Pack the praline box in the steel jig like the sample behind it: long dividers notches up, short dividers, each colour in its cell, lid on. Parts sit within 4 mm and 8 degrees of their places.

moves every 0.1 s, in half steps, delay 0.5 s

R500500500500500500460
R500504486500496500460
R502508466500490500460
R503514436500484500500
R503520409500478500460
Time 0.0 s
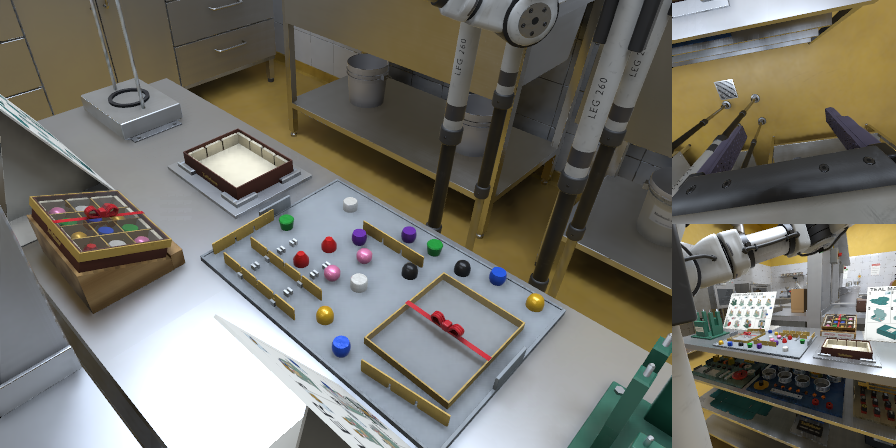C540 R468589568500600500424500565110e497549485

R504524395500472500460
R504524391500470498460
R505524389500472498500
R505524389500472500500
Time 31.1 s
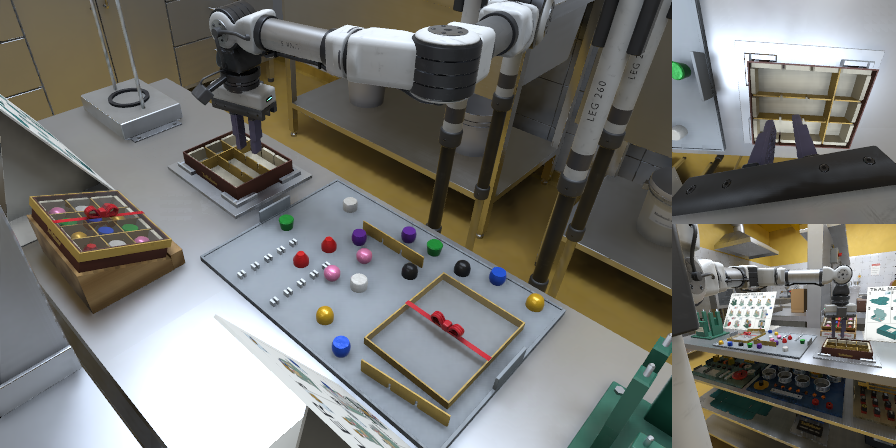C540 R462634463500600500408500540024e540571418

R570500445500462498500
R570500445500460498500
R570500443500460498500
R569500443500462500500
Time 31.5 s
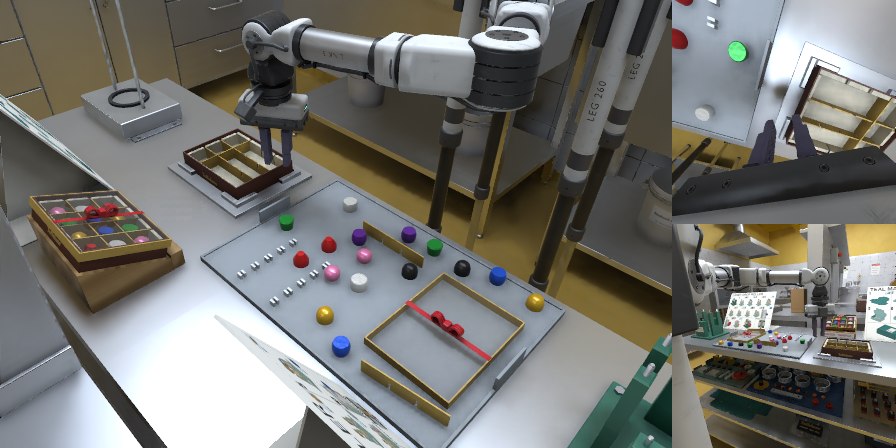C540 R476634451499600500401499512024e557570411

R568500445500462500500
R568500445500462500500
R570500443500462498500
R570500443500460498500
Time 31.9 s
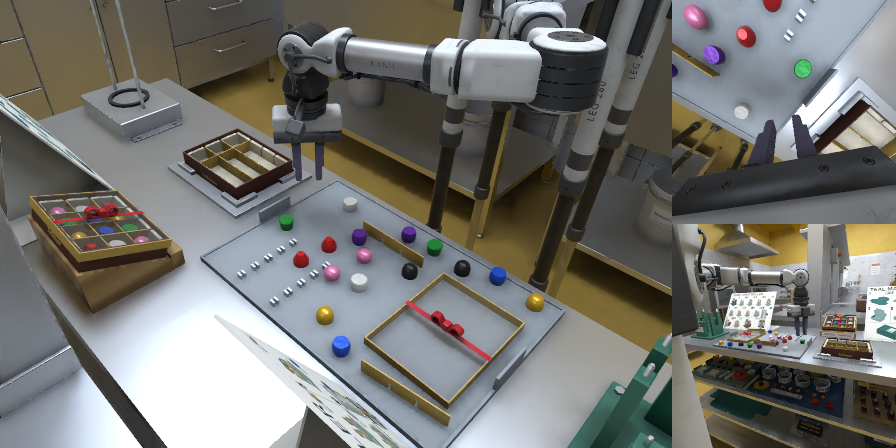C540 R491634440500600500401500484024e575569408

R570500445498460498500
R568504445498462500500e579506515
R566510446500464500500e568510518
R547524461500474500500
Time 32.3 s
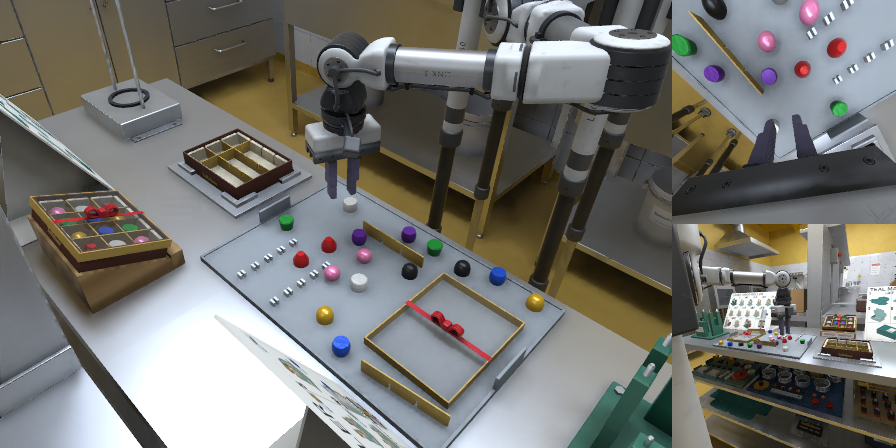C540 R506634428499600500410500457024e594568408

R526536480500486498500
R507526493
R502512498
hold
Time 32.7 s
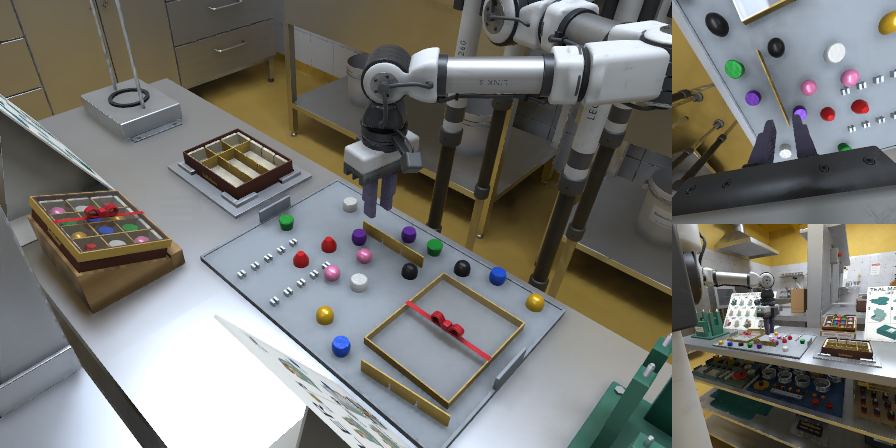C540 R521634417500600500425500434024e610568412

hold
R498500500
hold
hold
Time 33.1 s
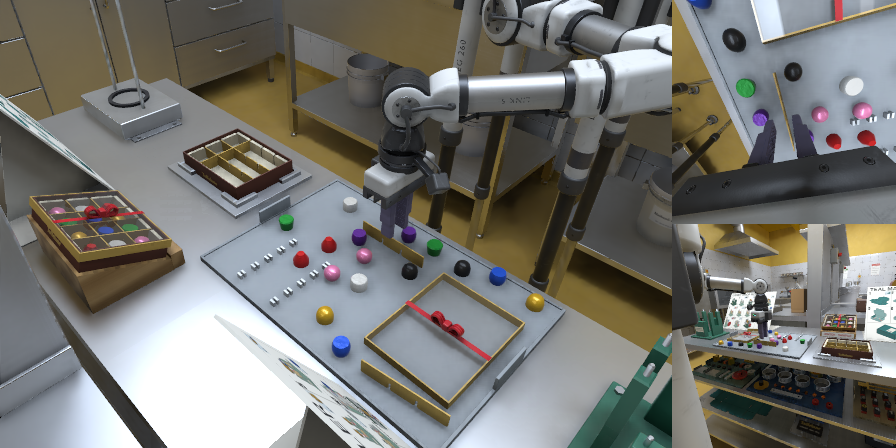C540 R524640414500600500429500429024e613570413

hold
R498514500500498500490
R494526497
R496530497500498500500
R498526500
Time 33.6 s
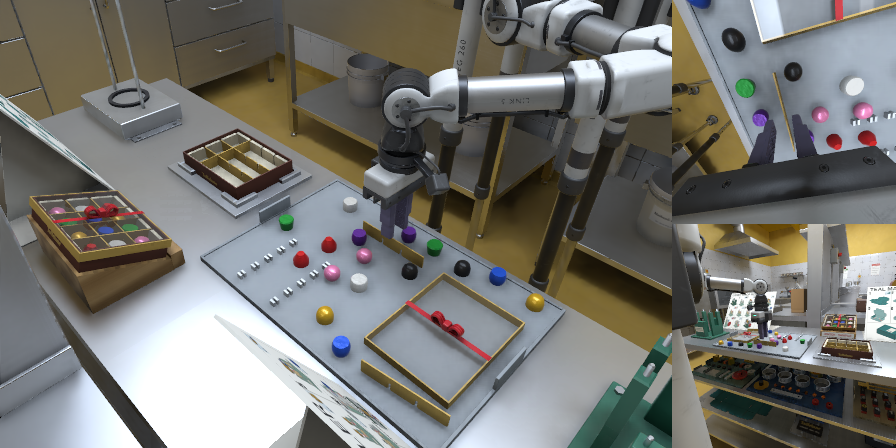C540 R524640414500600500429500429024e613570413

R500516500
hold
hold
R500500500500500500486
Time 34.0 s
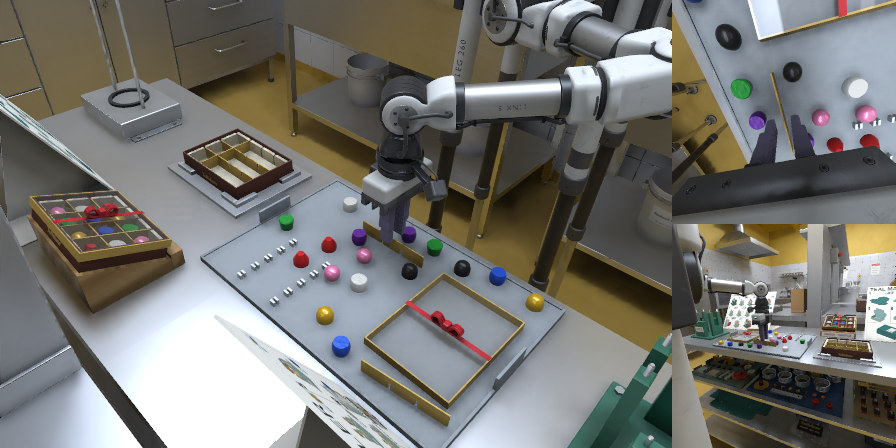C540 R523644414500600500430501428014e612572412

hold
hold
hold
hold
hold
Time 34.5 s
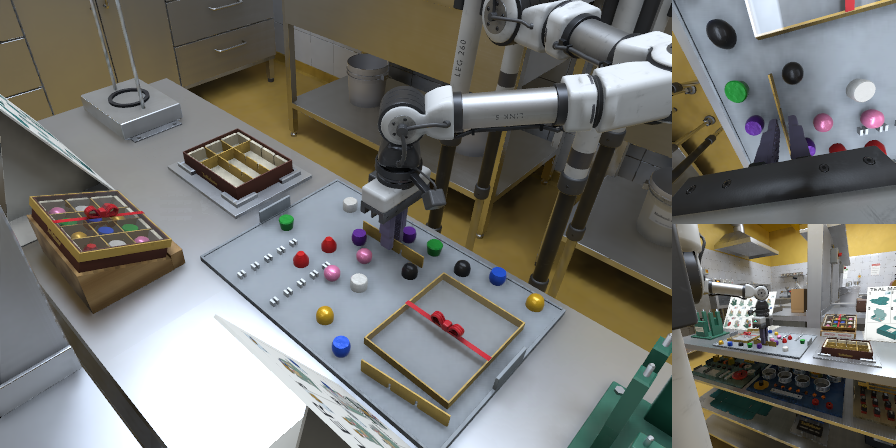C540 R523646414500600500430500428014e612573412

R500478500
R498456502
R490432509500506500500
R479424519500514500500
R462444530498524500500
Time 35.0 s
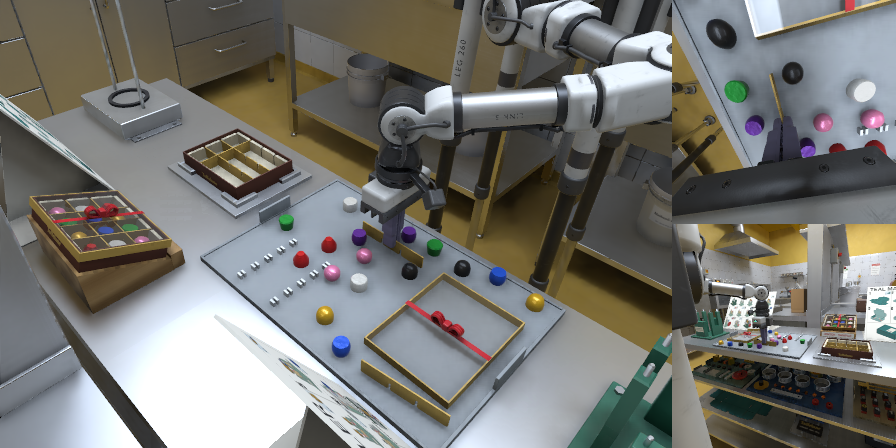C540 R523646414500600500430500428001e612573412

R449474540498532500500
R441494547500536500500
R441500547500538500500
R441500547500536500500
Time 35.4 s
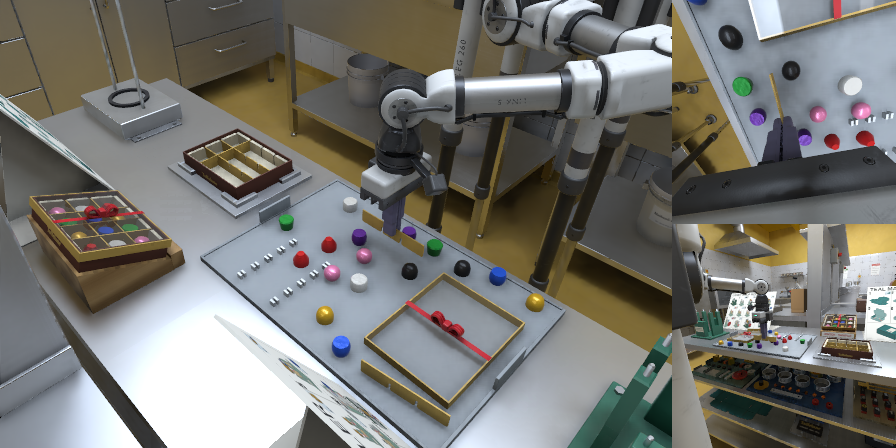C540 R522636415500600500428500430001e610567412

R441500547498536500500
R441500549498536500500
R443500547498536500500
R443500547500536500500
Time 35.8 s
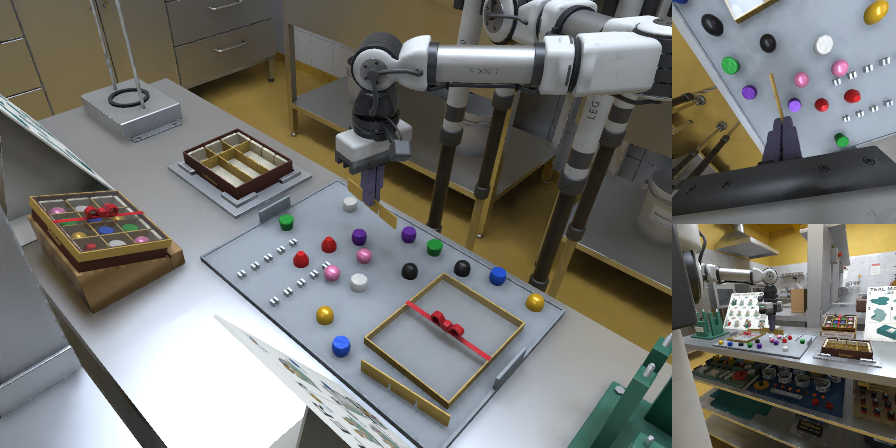C540 R511630423500600499414500449001e598565409

R441500547500538500500
R441502549498538500500
R441500547498536500500
R441500547500536502500
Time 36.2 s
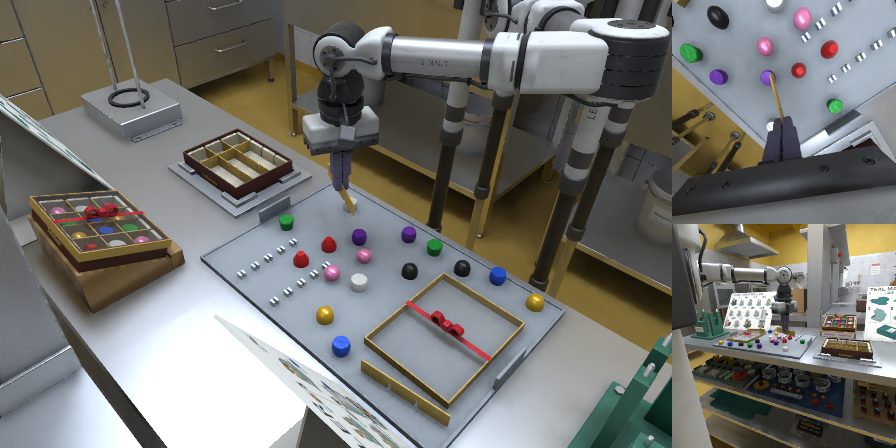C540 R499630433501600498404500473001e582565408

R441500547500536502500
R441500547498536502500
R441500547498536502500
R441500547500536502500
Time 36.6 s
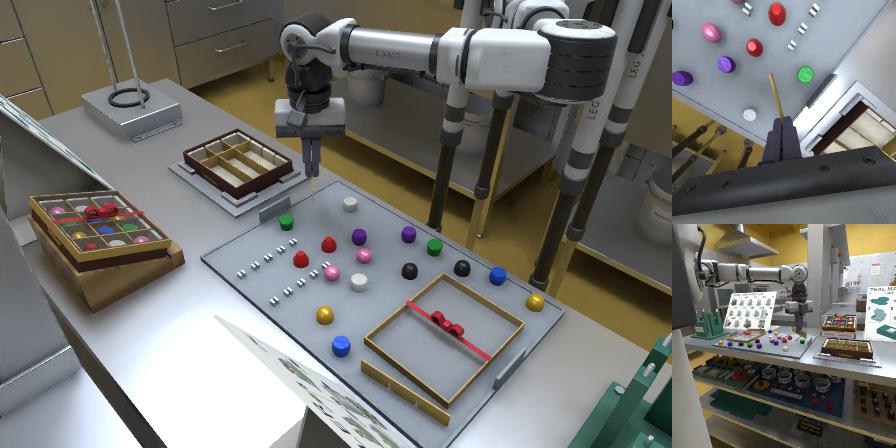C540 R486630443501600497400501500001e566565409

R441500547500536500500
R441500549500536500500
R441500549498536502500
R441500547498536502500
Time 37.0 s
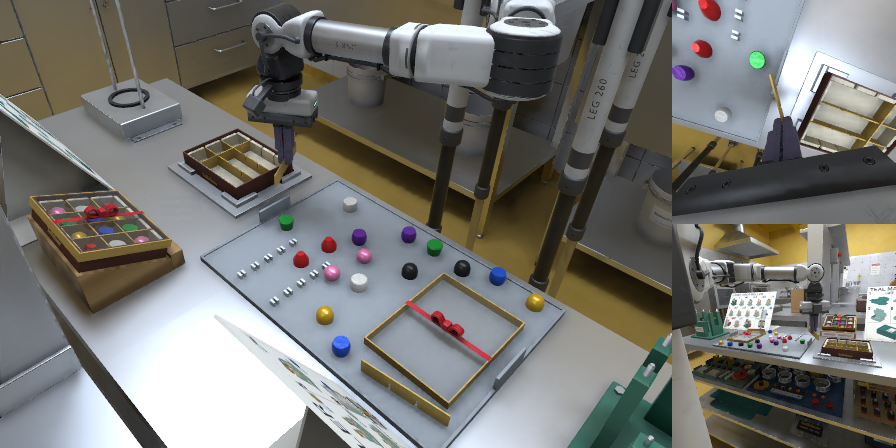C540 R474630453499600496404500526001e552566413

R444504545500536502500
R458516533500526502500
R475526518500514502500
R489520506500506502500
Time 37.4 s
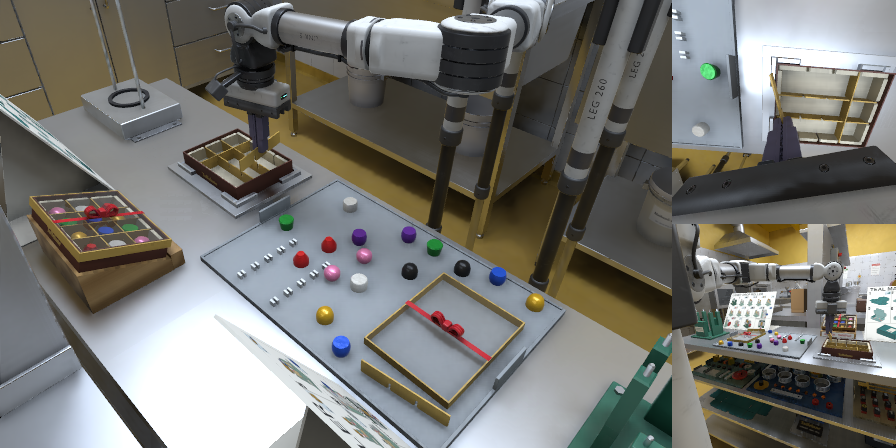C540 R461630463498600496414500551001e538567420

R497508504
hold
hold
hold
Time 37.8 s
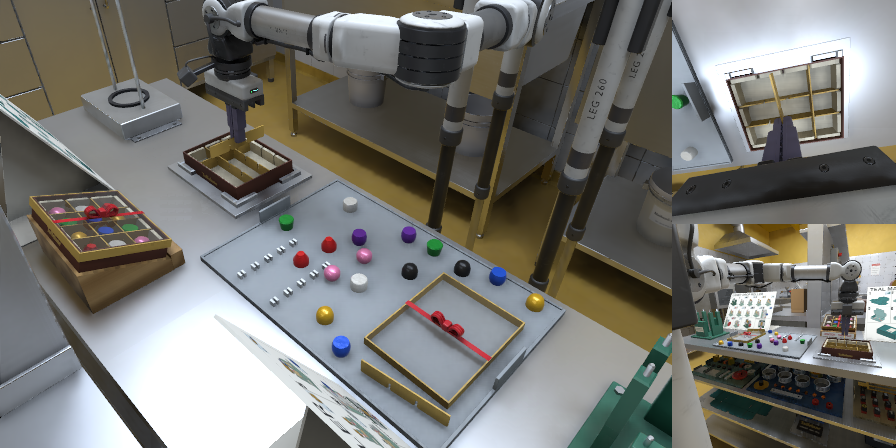C540 R451632471496600496427500568001e529569425

hold
R500500500
hold
hold
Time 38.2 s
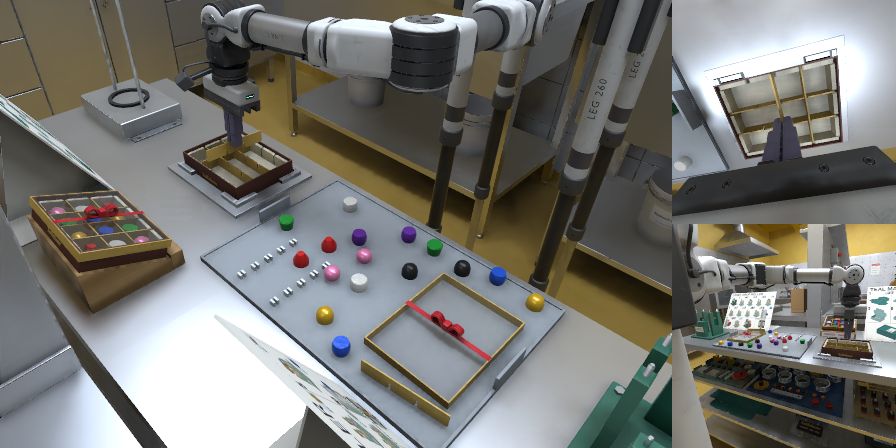C540 R450634471496600496428500569001e528570425

R500506498
R498512498
R498514498
R500512500
R504508503
R504506503500500498500
R502506502505500495500
R500508500507500493500
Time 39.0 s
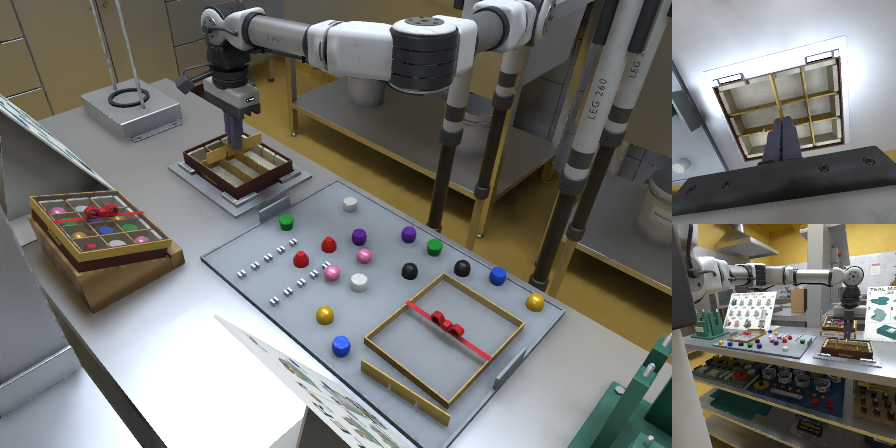C540 R450636471496600496428500569001e528571425

R498510498505500495500
R498512498503500496500
R500518500502500498500
R500524500
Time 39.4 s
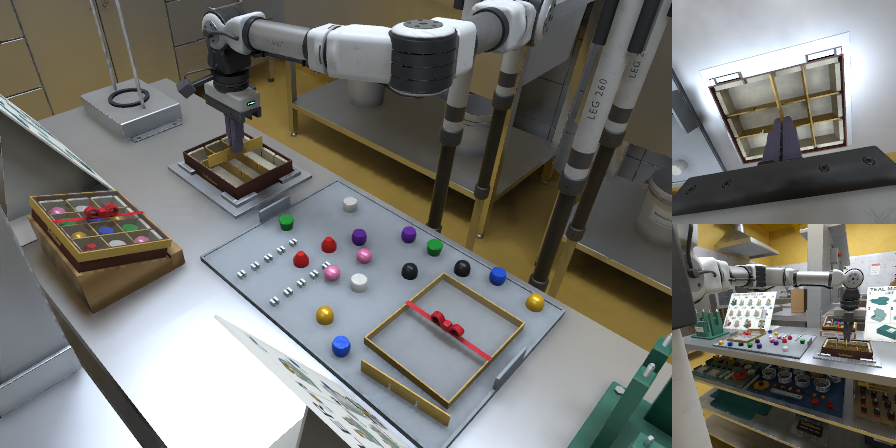C540 R450638471497600497428500569001e528572425

R500524500
R500520500
R500518500
R498510500
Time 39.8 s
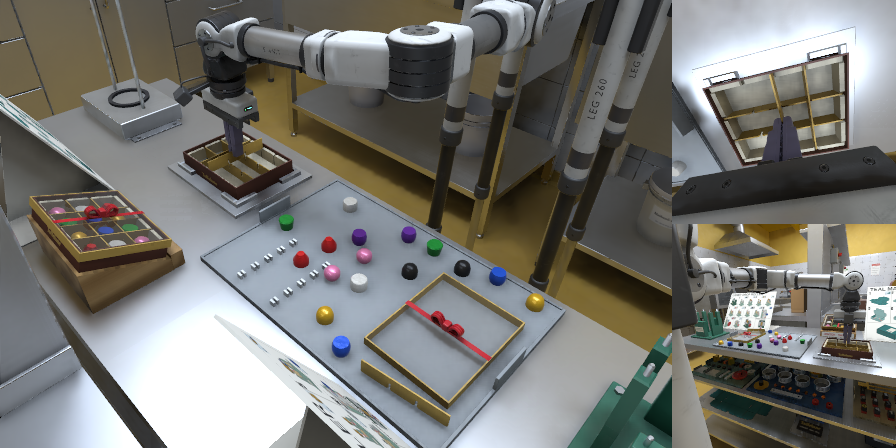C540 R450640471500600500428500569001e527574426

R500504500
hold
hold
R500504500500500500513
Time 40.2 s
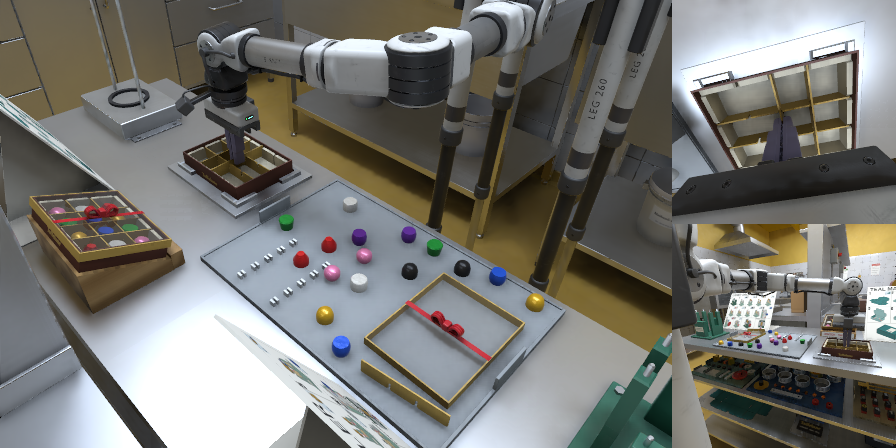C540 R450645471500600500428500569001e527576426

hold
hold
hold
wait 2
R500478500
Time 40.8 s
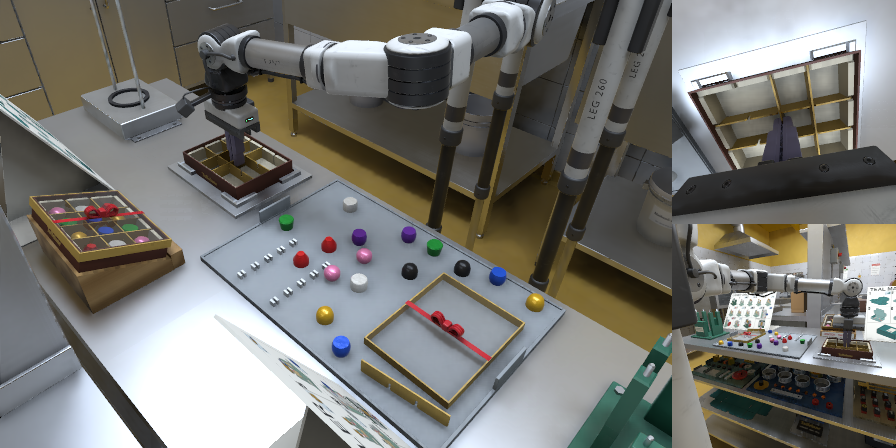C540 R450645471500600500428500569003e527576426

R503456494500500500516
R513444474500492500500e521478485
R526448452500482500500
R541468428500472500500
R550488411500466500500
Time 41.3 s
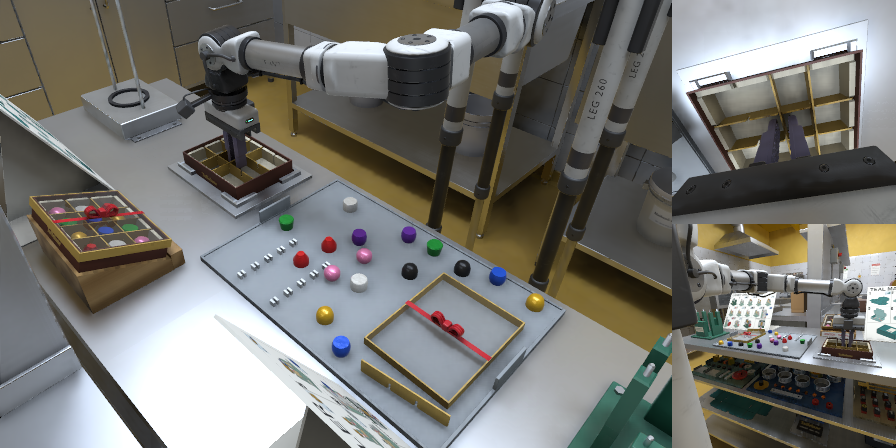C540 R450645471500600500428500569014e527576426

R553498403500464498500
R553500401500464498500
R553500403500464500500
R553500403500464500500
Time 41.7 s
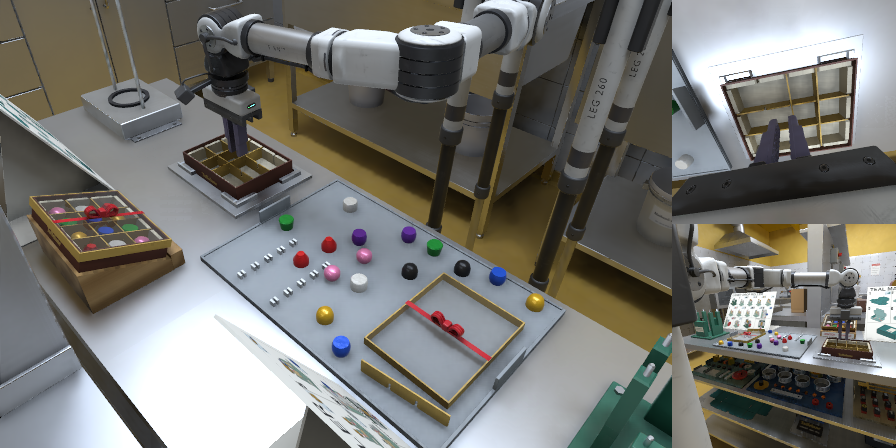C540 R455634462500600500420500560014e535571420

R553500403500464500500
R553502403500464498500
R553502403500464498500
R553500401498464500500
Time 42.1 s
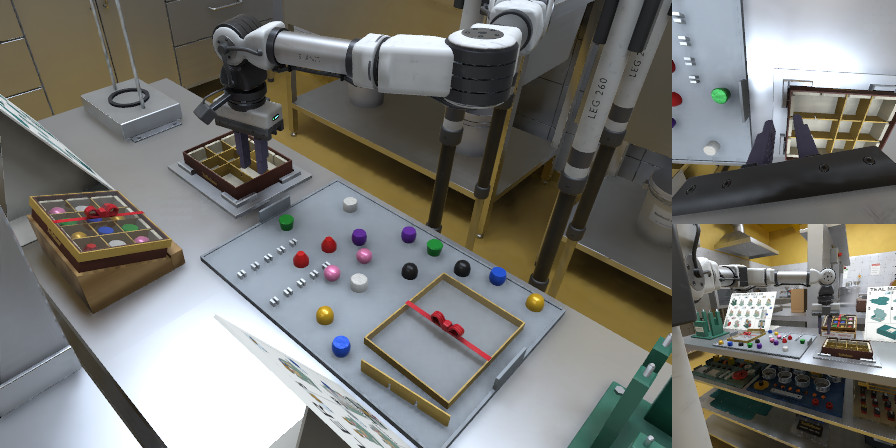C540 R467634442500600500407500538030e552570413

R553500401498464500500
R553500403500464500500
R551500403500464500500e549506496
R553500403500464500500e543506497
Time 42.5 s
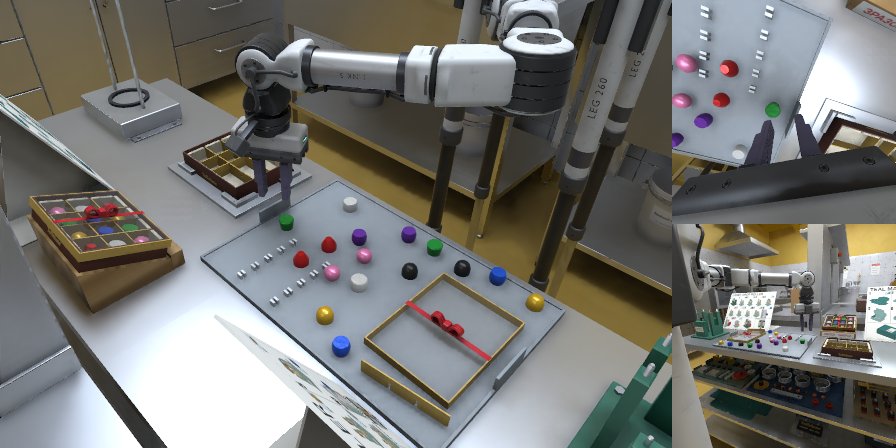C540 R477634424500600501401500515030e567570409

R553500403498464500500e541504499
R553500403498464500500
R553500403500464500500
R553500403500464500500
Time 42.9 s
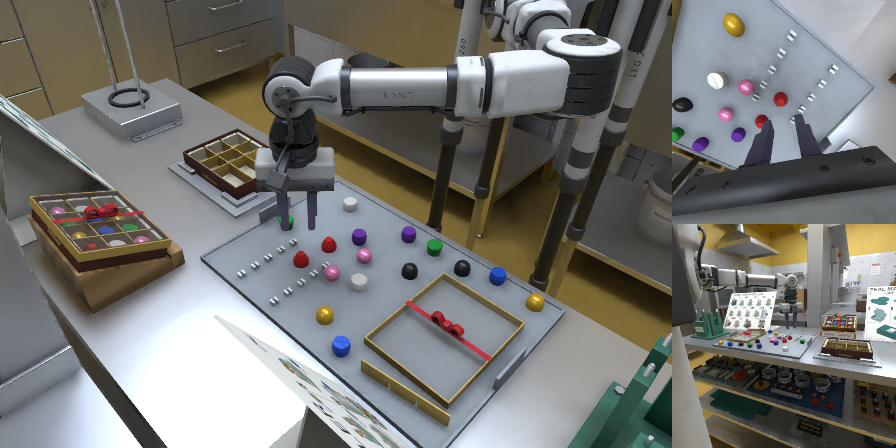C540 R488634404500600500401500489030e579570407

R553500403500464500500
R551500403498464500500
R553500401498464500500
R553500403498464500500
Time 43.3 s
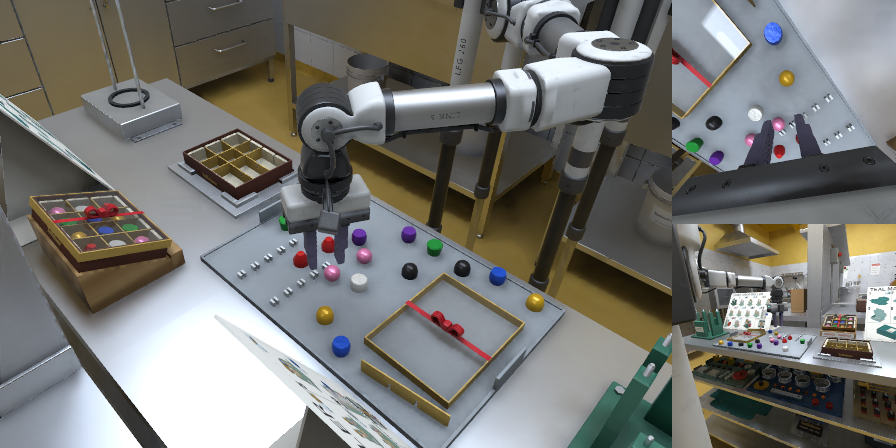C540 R499634383500600500407500463030e587571407

R553506405500464500500
R547512415500468500500
R530524442498478500500
R513532472498490500500
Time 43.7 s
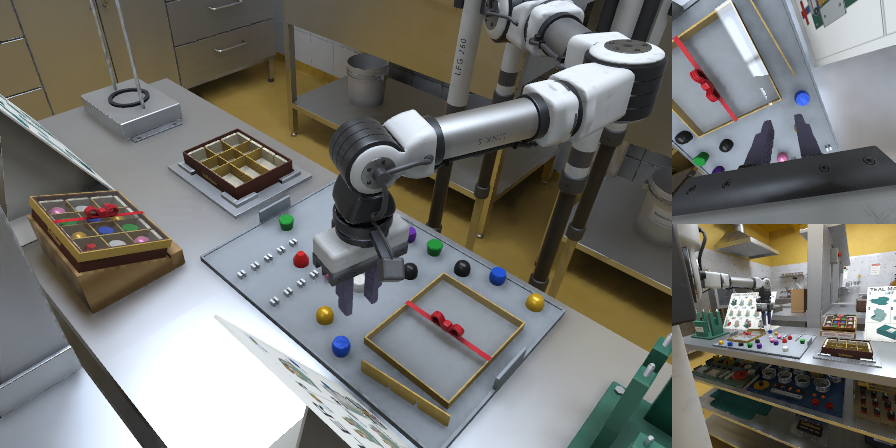C540 R511634363500600500420500440030e589571407

R503526492
R500512498
hold
hold
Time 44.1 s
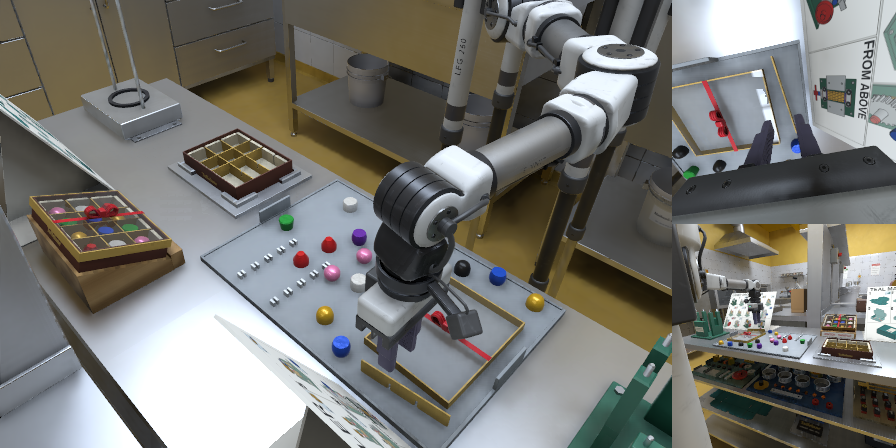C540 R522635344500600501437500422030e586574407

hold
hold
hold
R497514504500498500484
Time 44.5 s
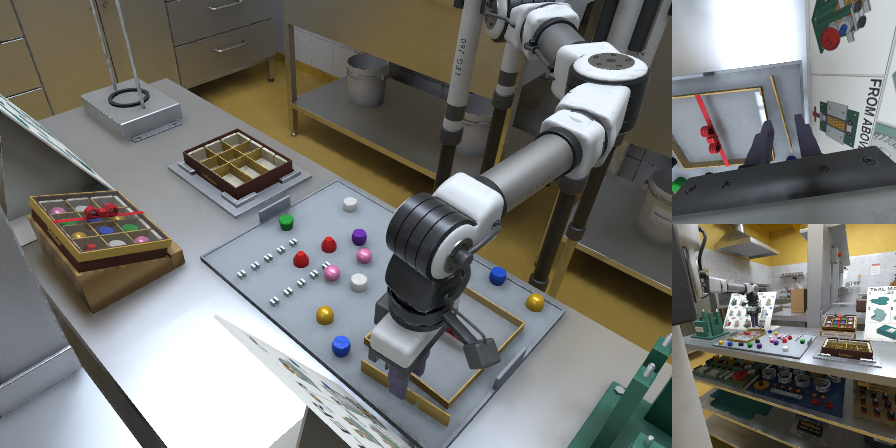C540 R522640342500600500439500421030e585576407

R497526506
R497532506
R500526502
R500514500
R500506500
hold
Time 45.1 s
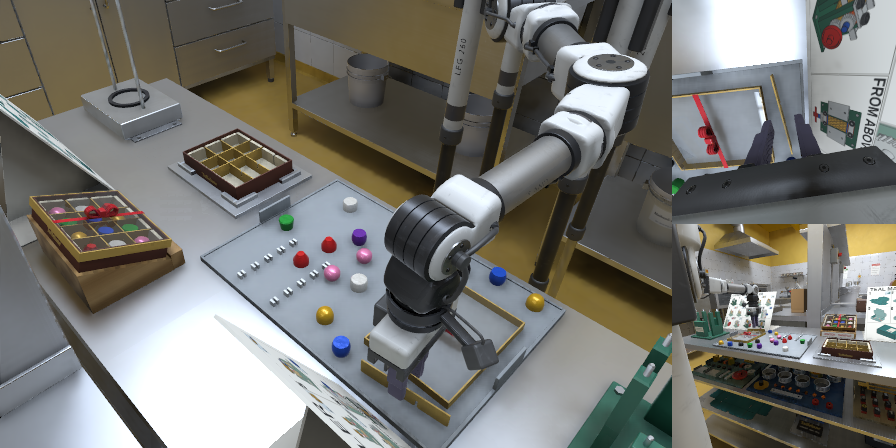C540 R522642343500600500439500421030e585577407

R500500500500500500486
hold
hold
hold
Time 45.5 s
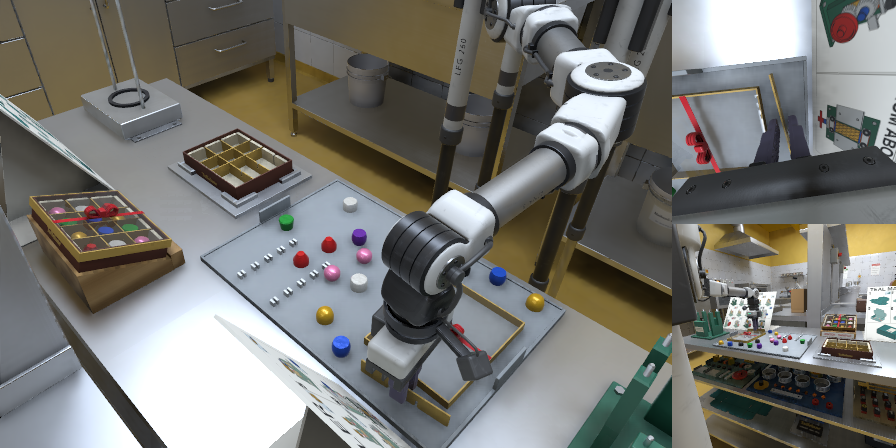C540 R522646343500600500439500420014e585579407

hold
hold
R500478500
R498456502
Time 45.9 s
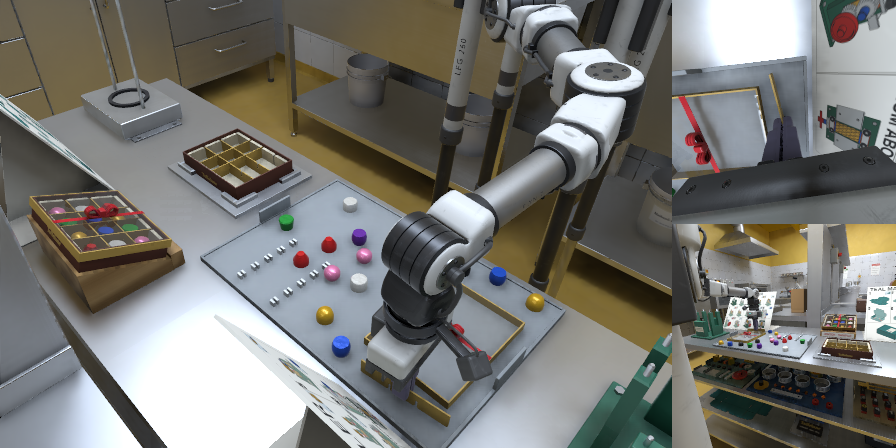C540 R522646343500600500439500420001e585579407

R494430513500504500500
R485420528500510500500
R472442556500522498500
R458474580500532498500
R452496591500536498500
R452500591500536500500
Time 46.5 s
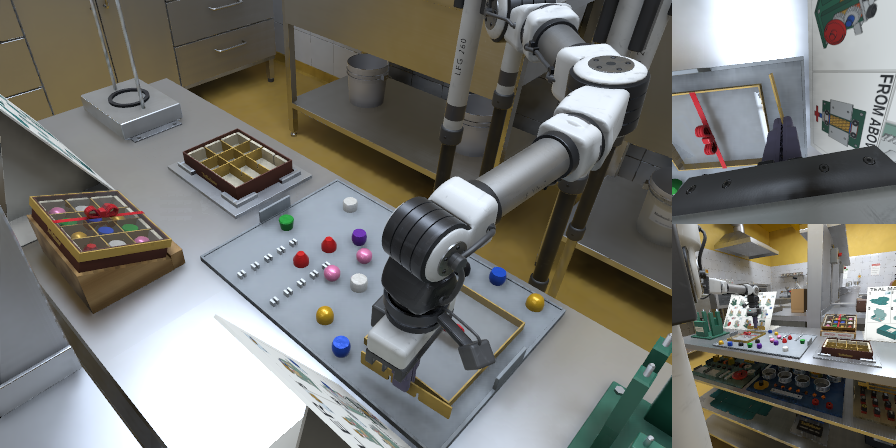C540 R521638344500600500439500421001e586574407

R454500594500538500500
R454500594500538500500
R452500591500538500500
R450500591500536500500
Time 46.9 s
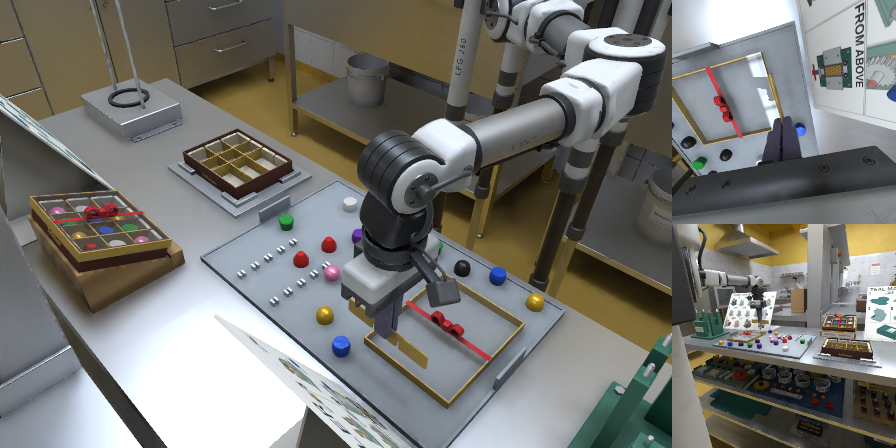C540 R513630359501600499424500435001e589569408

R452500591500536500500
R452500593500536500500
R452500593500536500500
R452500591498538500500
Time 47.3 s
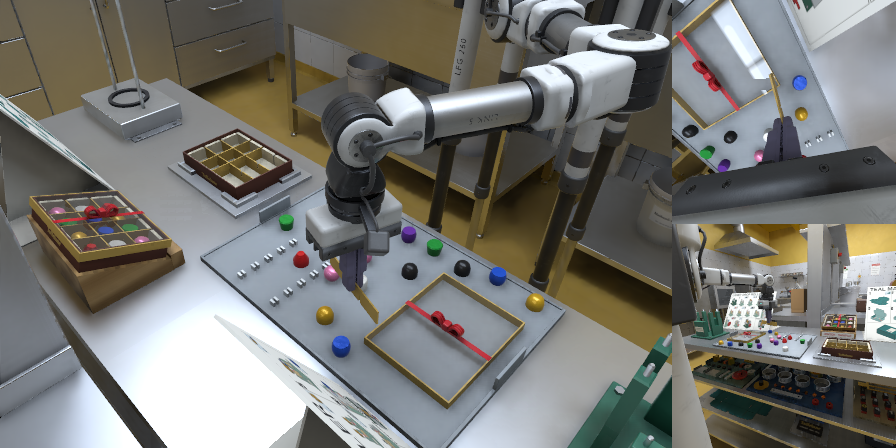C540 R503630378501600498409500458001e588568408

R452500591498538500500
R452500591500536500500e453508502
R452500593500536500500
R452502593500536500500
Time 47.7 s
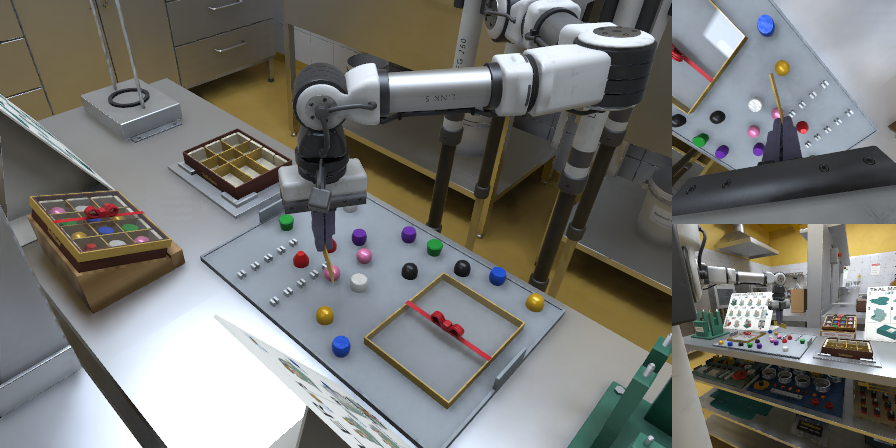C540 R493630398500600497401500483001e582567408

R450500591500536500500
R452500591500538500500
R452500591500538500500
R452500593500536502500
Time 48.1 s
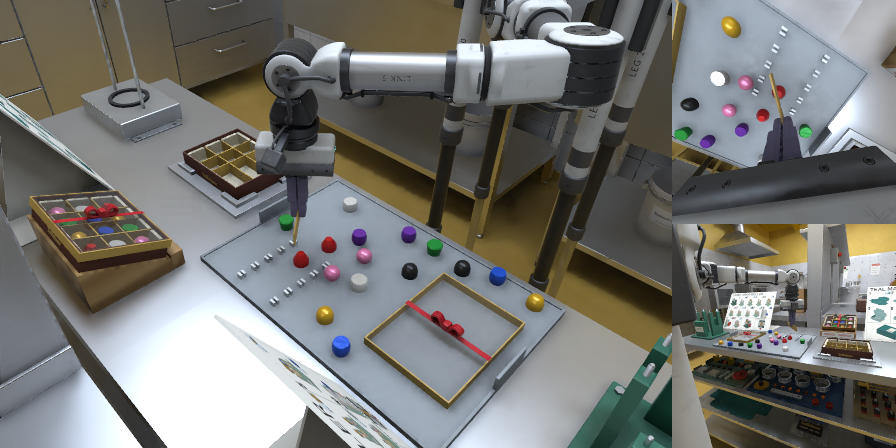C540 R483630417500600496401500510001e572567408

R452500593500536502500
R452500591500536502500
R452500589500536502500
R455504586500534500500
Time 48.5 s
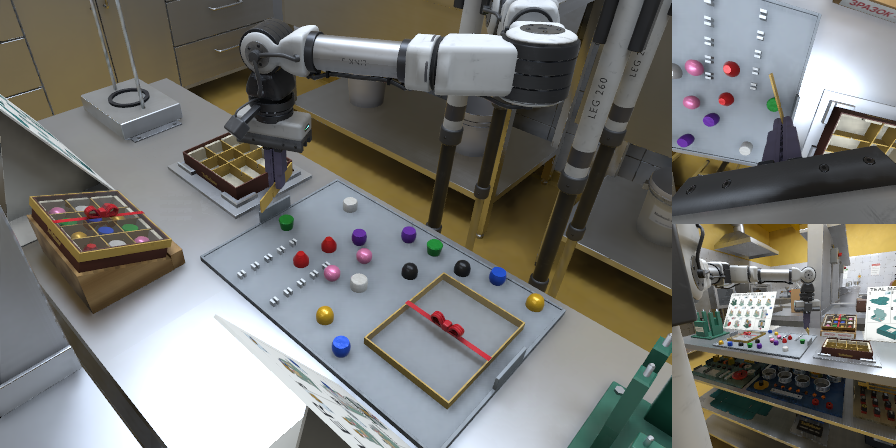C540 R472630436499600496407500537001e559567411

R467514561498524500500
R482524533500514500500
R494520513
R497510504
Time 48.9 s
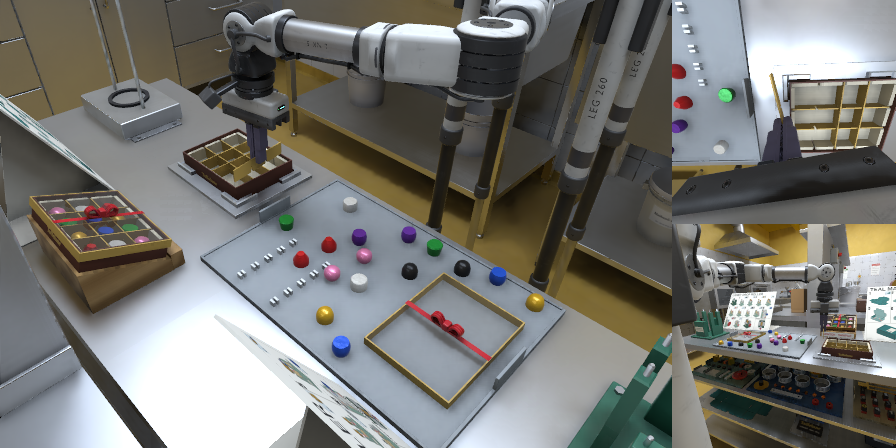C540 R462630455497600496420500560001e544567416

R500502500500500502500
hold
hold
hold
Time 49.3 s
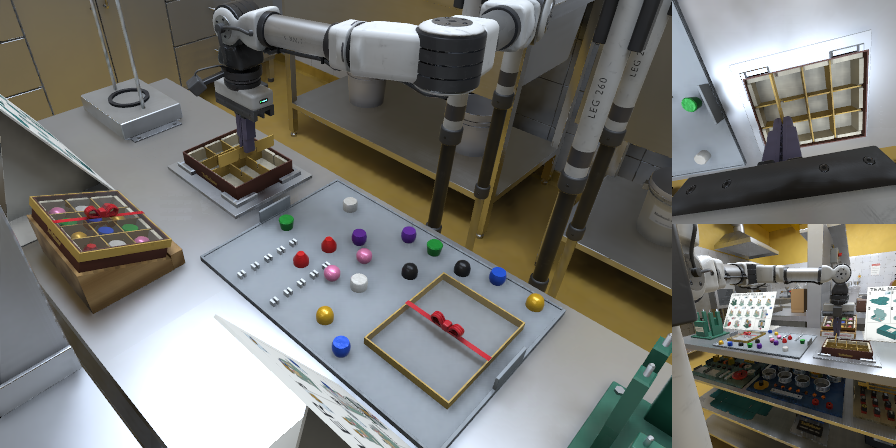C540 R457634464497600496428500569001e536569420

hold
R500508498
R498514498
R498514498
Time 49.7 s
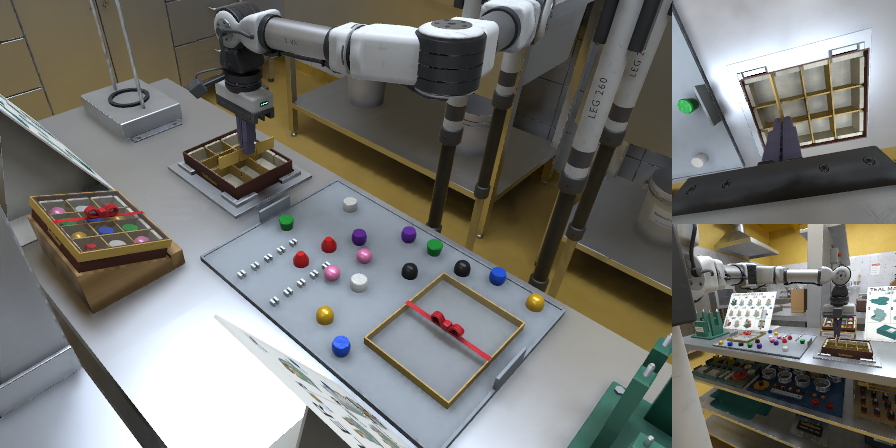C540 R457634464496600496428500569001e536569420

R500512500
R504510503
R504508503
R502506502503500496500
R500506500507500493500
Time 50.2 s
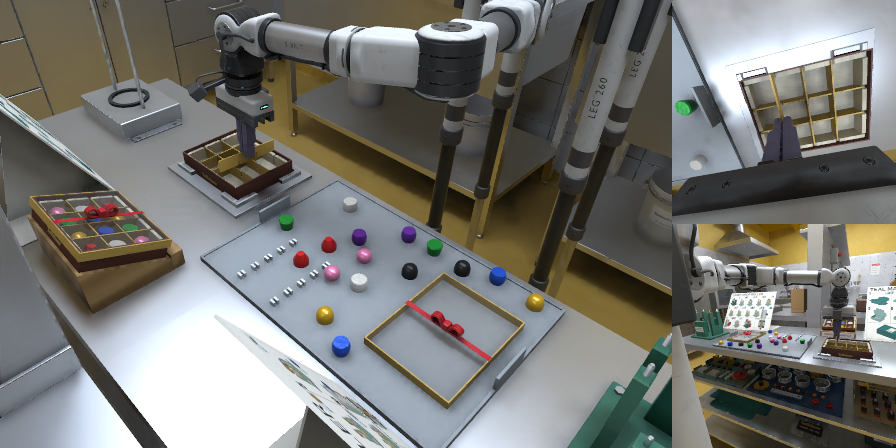C540 R457636464496600496428500569001e536570420

R500510500507500493500
R498514498
R498520500500500498500
R500524500
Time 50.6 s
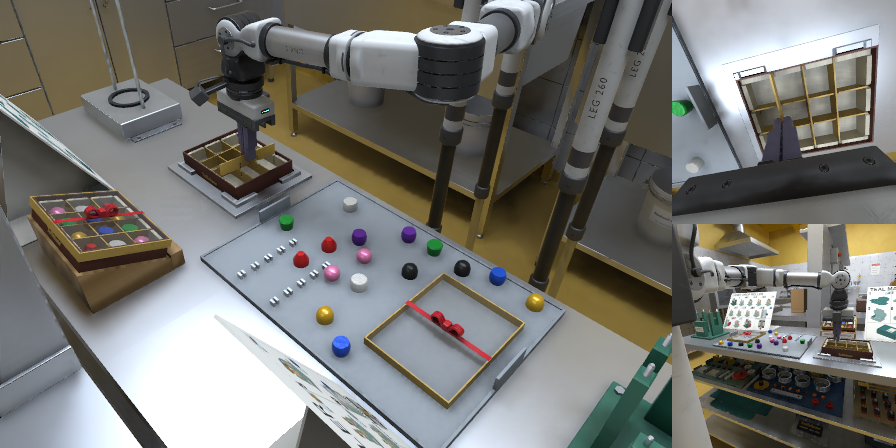C540 R457638464496600497428500569001e536572420

R500522500
R500518500
R500514500
R500510500
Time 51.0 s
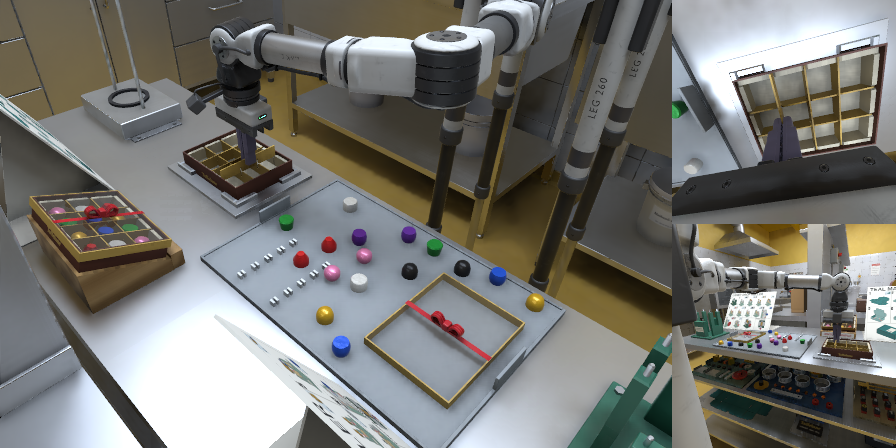C540 R457641464500600500428500569001e535574420

hold
hold
R500502500500500500513
hold
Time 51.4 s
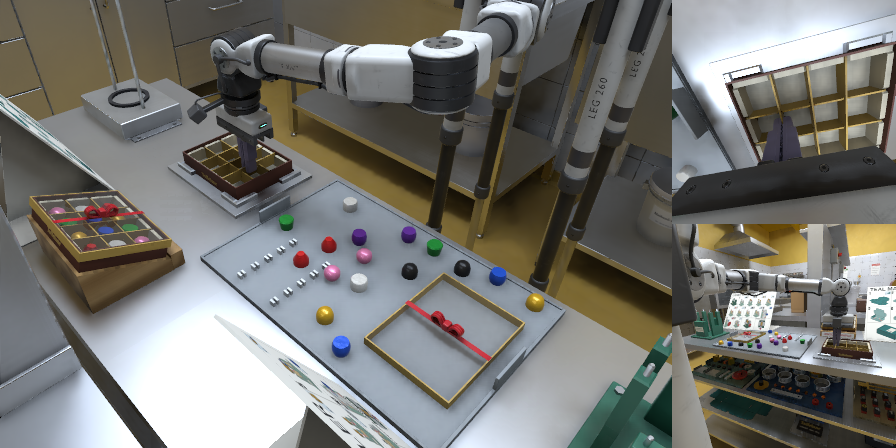C540 R457645464500600500428500569001e535576420

hold
hold
hold
hold
hold
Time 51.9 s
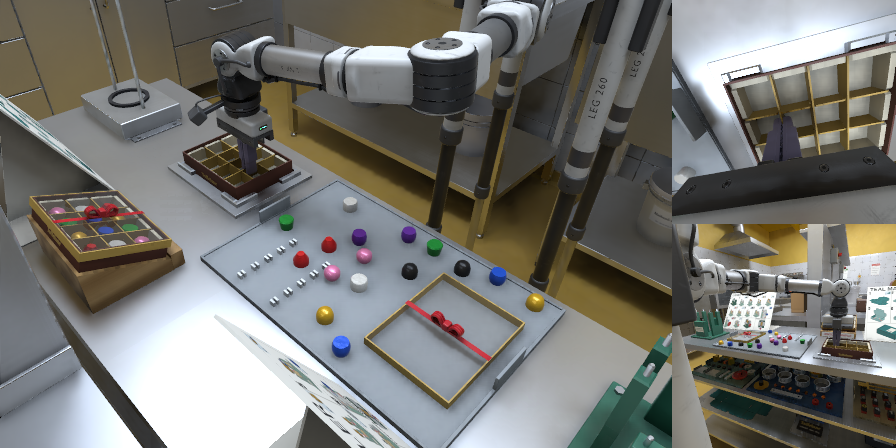C540 R457645464500600500428500569002e535576420

hold
R500478500
R503456496500498500523
R518444479500490500500
R534448455500480500500
R550468433500472500500
R560488421500466500500
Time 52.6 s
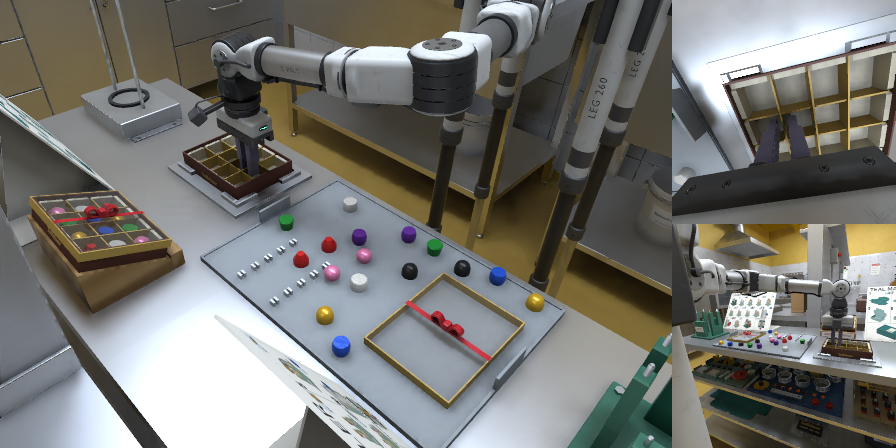C540 R457645464500600500428500569014e535575420

R565500416500462498500e587506464
R565500414500462498500e586506470
R565502416500462500500e587498476
R565500416500462500500e584494482
